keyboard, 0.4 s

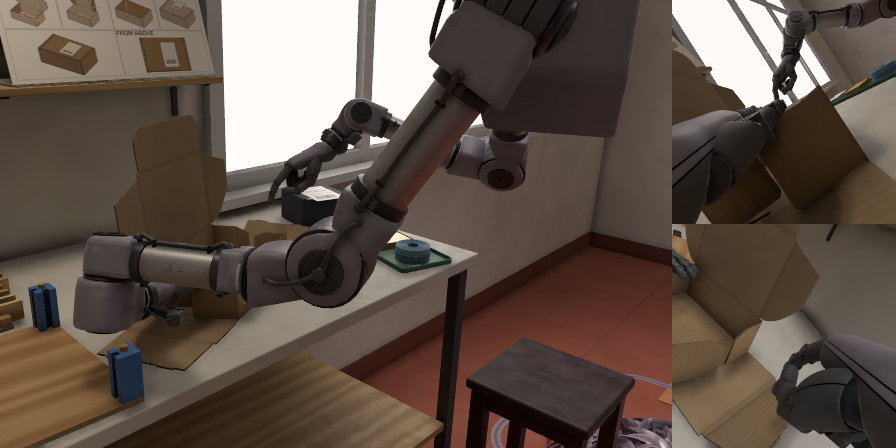R -68 373 1297, -8 98 -20, -99 -10 -9, 0, tips 33 78 94, 26 110 121, 5 40 64, -11 37 59, -27 36 55. L -224 461 950, 22 80 55, -16 59 -79, 30, tips 55 -104 74, 30 -143 97, 5 -154 102, -20 -145 98, -45 -123 84. Base. Camera 472, 1 31 95, 100 -3 0

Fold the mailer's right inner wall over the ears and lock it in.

R> d25 f4 w2 k4 e13 l9 L> z2 thumb -3 -1 0 little 0 0 -1
